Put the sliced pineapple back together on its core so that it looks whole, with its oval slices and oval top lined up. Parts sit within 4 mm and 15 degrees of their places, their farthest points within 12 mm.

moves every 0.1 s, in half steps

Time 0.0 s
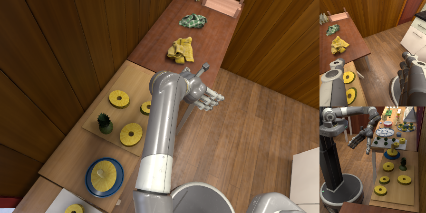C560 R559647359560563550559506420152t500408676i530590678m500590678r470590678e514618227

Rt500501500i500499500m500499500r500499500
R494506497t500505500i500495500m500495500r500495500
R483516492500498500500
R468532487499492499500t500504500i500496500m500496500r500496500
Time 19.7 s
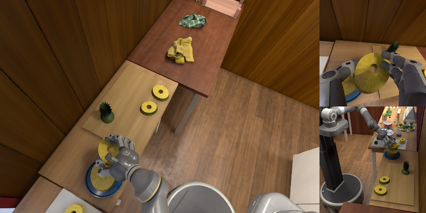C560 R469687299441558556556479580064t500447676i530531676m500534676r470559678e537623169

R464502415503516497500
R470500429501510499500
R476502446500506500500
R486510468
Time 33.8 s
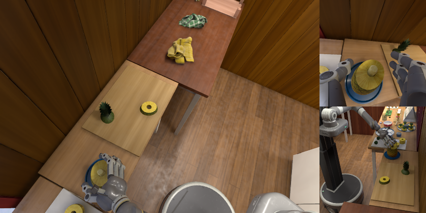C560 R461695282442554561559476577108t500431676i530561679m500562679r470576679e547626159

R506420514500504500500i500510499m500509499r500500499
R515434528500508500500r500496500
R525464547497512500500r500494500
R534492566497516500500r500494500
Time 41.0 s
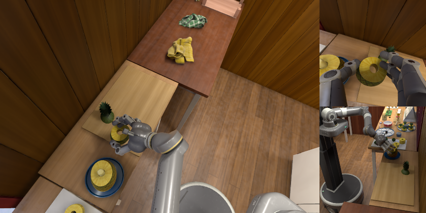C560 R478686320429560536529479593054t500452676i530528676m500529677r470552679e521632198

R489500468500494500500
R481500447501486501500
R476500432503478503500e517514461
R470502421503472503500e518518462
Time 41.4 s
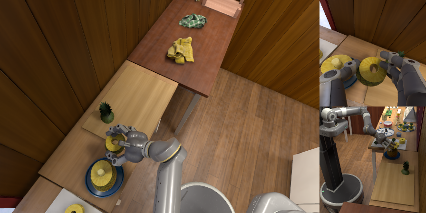C560 R473686307424559527517478596054t500452676i530528676m500529677r470552679e523633192

R465502414503470503500e520518467
R465502411502468504500
R468502414503468506500
R471502428503478503500
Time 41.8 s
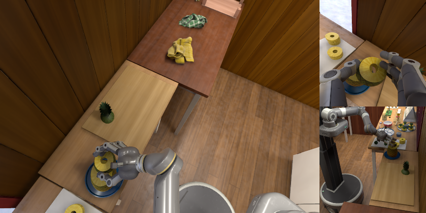C560 R466687288418556511496475597054t500452676i530528676m500529677r470552679e528636184

R476504443501488501500
R486510462499494501500e515508478
R495518485
R498520496
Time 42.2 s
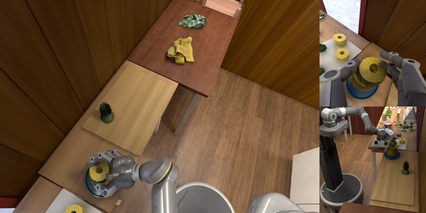C560 R463690281417556508493476597054t500452676i530528676m500529677r470552679e531637179

R500516500
R501516499
R500518500
R500526500
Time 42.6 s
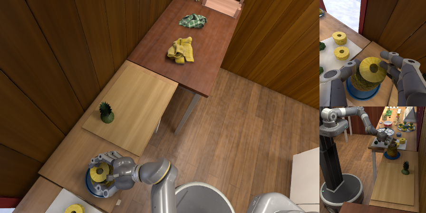C560 R463694281417556508493476597054t500452676i530528676m500529677r470552679e531639179

R501532501
R501530501
R500522500
R500510500
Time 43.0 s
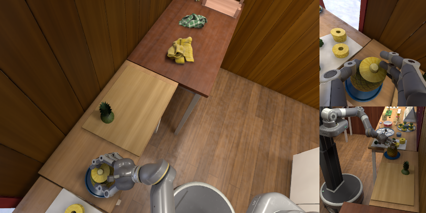C560 R463700281417556508493476597054t500452676i530528676m500529677r470552679e531641180

hold
R503500500
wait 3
Rt500507499r500488499
R500498500t500501500m500500501r500499500
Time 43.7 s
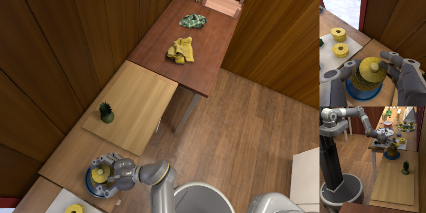C560 R463700281417556508493476597054t500452676i530528676m500529677r470552679e531642180

Rt500499500i500502500m500502500r500501500
Rt500497500i500503500m500503500r500502500
Rt500496500i500505500m500505500r500503500
R500496500t500492500i500513501m500513500r500507500
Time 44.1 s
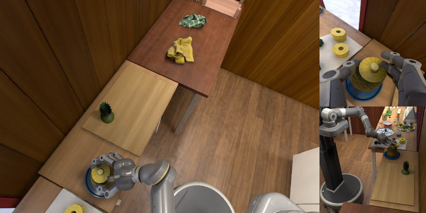C560 R463700281417556508493476597061t500448676i530531677m500533677r470556679e531641180

R500484500t500483500i500527501m500526501r500516499e501500499
R501470501t500480500i500531501m500531501r500520499
R502448507t500486500i500526500m500524500r500513499
R502434515t500494500r500504500
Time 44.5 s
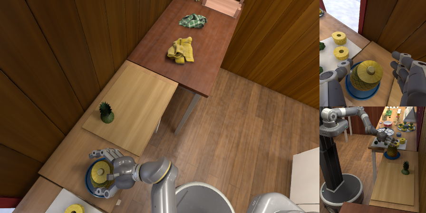C560 R463691282417556508493476597110t500431676i530563678m500564678r470574678e531639179

R501446531497502500500i500506500r500497500e481476523
R504468549497506500500i500502500m500502500r500495500e476490541
R505494572494512500500r500494500e471498552
R507514587490520499500e469500564
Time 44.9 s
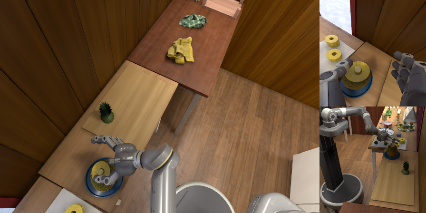C560 R464686295418556511499479598113t500431676i530567678m500567678r470569678e526635187

R508528594489522500500
R508530594489524500500
R508530597489524500500e475498572
R508532597489524500500e479504570
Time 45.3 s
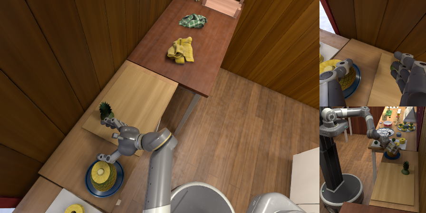C560 R465693316421558520516489598113t500431676i530567678m500567678r470568678e519635203

R508534597489524498500e483506572
R508532594489524498500
R508530594490524499500
R508530594492524500500
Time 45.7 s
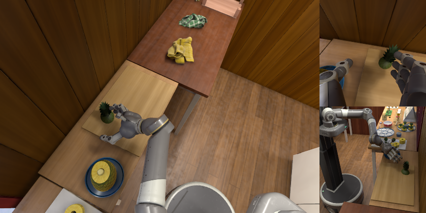C560 R467700338426561528533497594113t500431676i530567678m500567678r470568678e516635220

R508528589493518499500e496506572
R506526579496512499500e500514568
R504520558e502514551
R503512535e503512532
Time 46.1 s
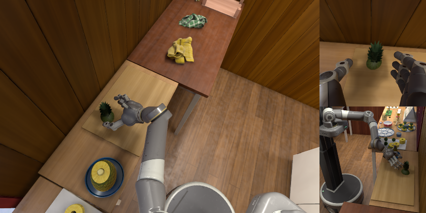C560 R468705353428562531540500592113t500431676i530567678m500567678r470568678e516637235

R502506515
hold
hold
hold
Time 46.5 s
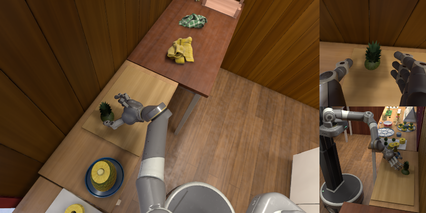C560 R468705354428562532540500592113t500431676i530567678m500567678r470568678e516638237

R489510506t500507500i500491500m500492500r500492500
R475522512t500511500i500488500m500488500r500488500
R460532517i500488500m500488500r500488500
R453536519t500508500i500488500m500488500r500488500
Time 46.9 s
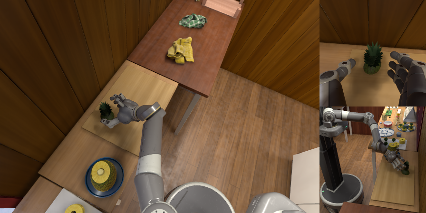C560 R462711357428562531540500592093t500440676i530555678m500556678r470556678e516639240

R460530517t500505500i500488500m500488500r500488500
R472520513t500505500i500488500m500488500r500488500e505514518
R485510505t500507500i500488500m500488500r500488500e503512508
Rt500509500i500488500m500488500r500488500
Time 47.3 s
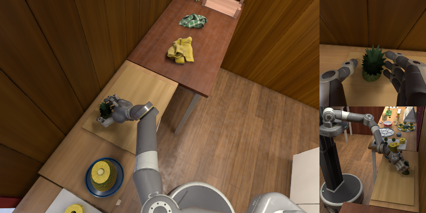C560 R456715359428562531540500592073t500446676i530541678m500542678r470542678e517642244

Rt500511500i500488500m500488500r500488500
Rt500512500i500488500m500501500r500488500
Rt500512500i500490500r500488500
R501500501t500499500i500495500r500495500
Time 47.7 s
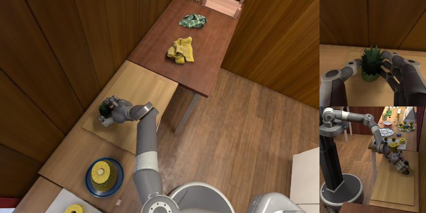C560 R456715359428562532540500592062t500455677i530532679m500540678r470529679e517642244

R502500504t500501500i500498500m500499500r500500499
Rt500505499i500496499m500495500r500499499
R501500501t500512498i500495498m500493499r500496499
R501496501t500515497i500493498m500493499r500494499
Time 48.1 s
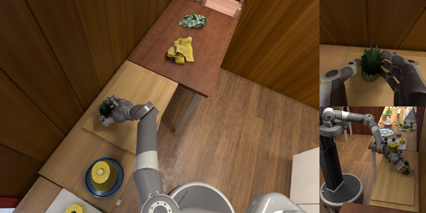C560 R457715360428562532540500592059t500455676i530531678m500537678r470528678e517642245

R501484501t500513498
R500464500t500513498i500492498m500494499
R501442487500502500500e492472476
R502424472
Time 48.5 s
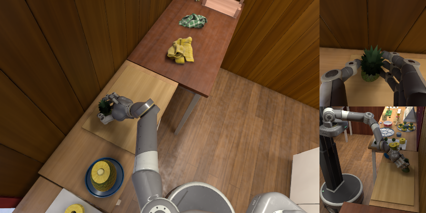C560 R457706358428562532541500591058t500455676i530531678m500537678r470528678e516638242

R500428446500506500500
R501438425500510500500
R502448409500510500500e500464391
R503452402500510500500
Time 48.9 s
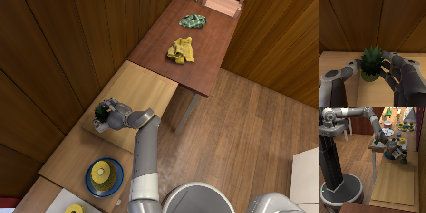C560 R458693341430561537547500588058t500455676i530531678m500537678r470528678e515628223

R503456402500512500500
R503456402499512499500
R503458402499510499500e531458395
R501458404500510500500
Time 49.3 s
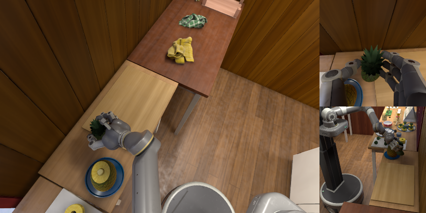C560 R458683320434562543554500584058t500455676i530531678m500537678r470528678e520619199

R502460409500510500500
R502462418500508500500
R503472440
R501484463499502499500
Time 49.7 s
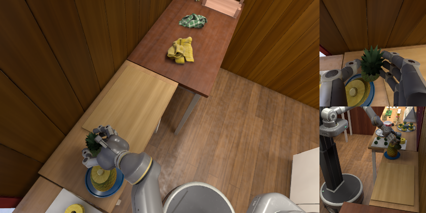C560 R459676305436561546558500581058t500455676i530531678m500537678r470528678e529611181

R499492483
R500498494500500500500
hold
hold
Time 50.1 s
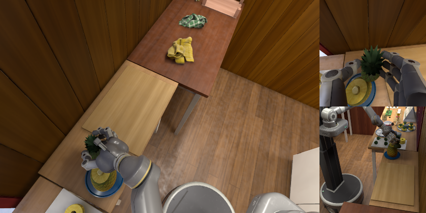C560 R459676303436562546558500581058t500455676i530531678m500537678r470528678e530609179

R505500486
R508500467500502500500
R515500443
R519500426500504500500
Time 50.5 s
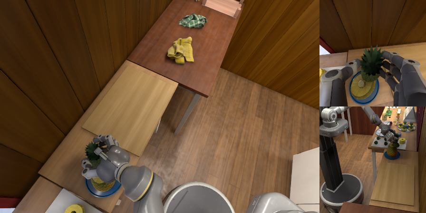C560 R461676294437562547559500581058t500455676i530531678m500537678r470528678e534608173

R521502427
R519506438500502500500
R511514461500502500500
R503518481
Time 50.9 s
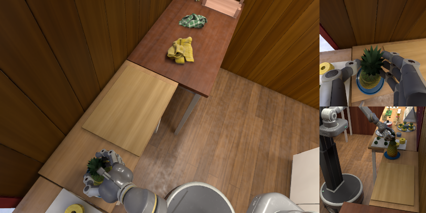C560 R464678283437561548561500579058t500455676i530531678m500537678r470528678e544607162

R500518494
R501516499
R501514501
R500512500
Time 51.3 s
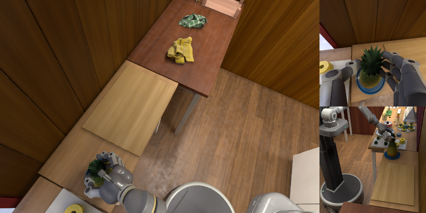C560 R465682282438561548561500579058t500455676i530531678m500537678r470528678e544611162

R500512500
R500510500
R500506500
hold
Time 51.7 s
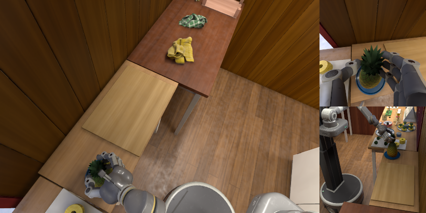C560 R464683282437561548561500579058t500455676i530531678m500537678r470528678e544613162

hold
hold
Re497474506
Rr500494498e494452516
R501500501e492448520
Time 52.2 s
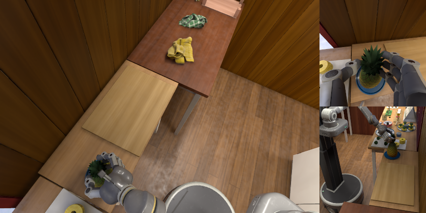C560 R464683282437561548561500579058t500455676i530531678m500537678r470528678e543608163

Re494452519
Re494454521
Re497454519
Re497456521
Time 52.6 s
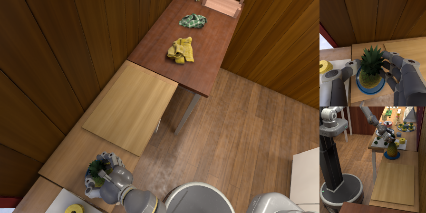C560 R464683282437561548561500579058t500455676i530531678m500537678r470528677e542597167

Rt500511498i500493498m500495499r500495499e495460523
Rt500504500i500497500m500498500r500498500
R500498500t500499500i500501500m500501500r500501500
Rt500498500i500502500m500502500r500502500e501504496
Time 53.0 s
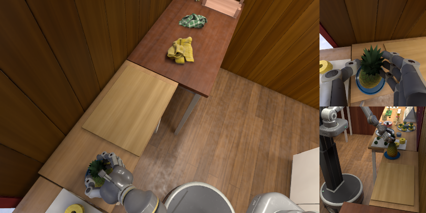C560 R465683282437561548561500579060t500454676i530531679m500538678r470528678e542592170

Rt500497500i500503500m500503500r500503500
Rt500496500i500504500m500504500r500504500
Rt500490500i500516500m500510500r500517500
R510496493t500483500i500524500m500517500r500525501
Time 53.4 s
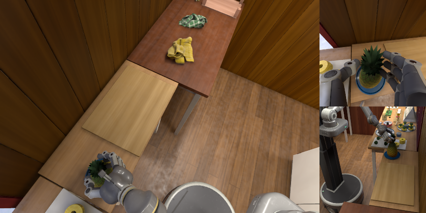C560 R464683282437561548561500579069t500450676i530537679m500542678r470534678e542593170

R521492484i500522500m500517500r500524500
R536486473t500493500i500513499
R548482465r500507499
R553472459t500501500
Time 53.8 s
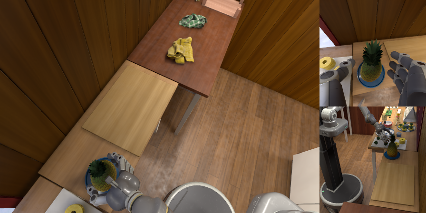C560 R472680277437561548561500579098t500438676i530558678m500559678r470558678e549590164

R556462457
R556458457
R552458464
R538466473
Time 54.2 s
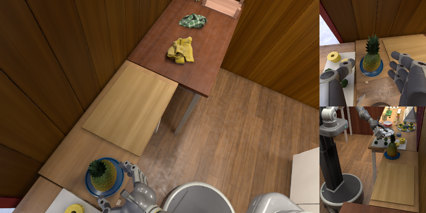C560 R484671267437561548561500579098t500438676i530559678m500559678r470559678e564580157

R525476482e541458502
R511488491e522468509
hold
hold
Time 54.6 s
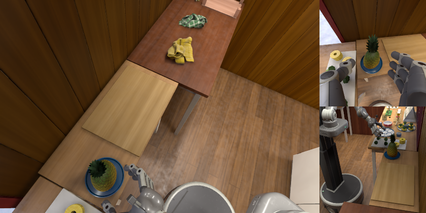C560 R487668265437561548561500579098t500438676i530559678m500559678r470559678e570574157

hold
hold
hold
hold
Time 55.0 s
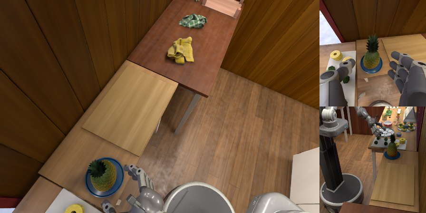C560 R487668265437561548561500579098t500438676i530559678m500559678r470559678e570574157

hold
hold
hold
hold
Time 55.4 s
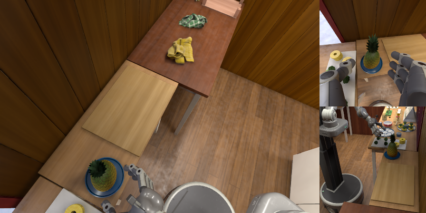C560 R487668265437561548561500579098t500438676i530559678m500559678r470559678e570574157

done
